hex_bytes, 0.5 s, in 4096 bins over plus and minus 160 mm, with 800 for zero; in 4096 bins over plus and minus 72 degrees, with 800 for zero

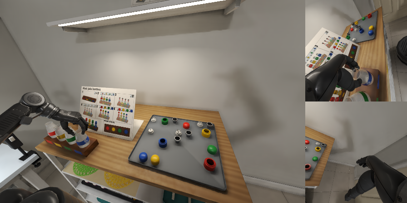R 374 100 112, 0 100 0, 64 0 77, 96, tips 15 -12 123, 21 106 124, 4 106 125, -13 107 122, -28 104 102. L -409 384 414, 0 100 0, -94 0 -33, 29, tips 14 -25 124, 24 -68 125, 6 -69 125, -10 -43 56, -22 -42 50. Base. Camera 509, -4 49 87, 100 7 0

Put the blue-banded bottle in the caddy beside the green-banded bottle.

8058018008008008000008008008008008008008008008008008008008008008007F97FF7C3800800800A967F48EA83380978981280178281F800800800800800800800800800
